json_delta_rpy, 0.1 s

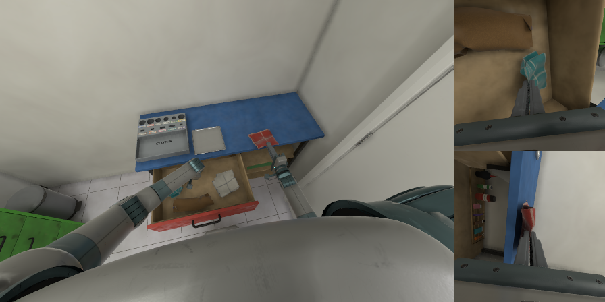R 587 -366 820, 99 0 -14, 14 0 99, 4. L 528 188 672, 12 49 -87, 0 87 49, 4. Base. Head -12 58. Camera 121 -15 1607, 51 -11 -85, -21 -98 0

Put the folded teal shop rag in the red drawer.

{"right": {"grip": 0.02}, "left": {"position": {"x": 0.1, "y": -4.0, "z": -3.8}, "rotation": {"roll": -1.9, "pitch": 0.0, "yaw": 0.0}, "grip": 0.02}}
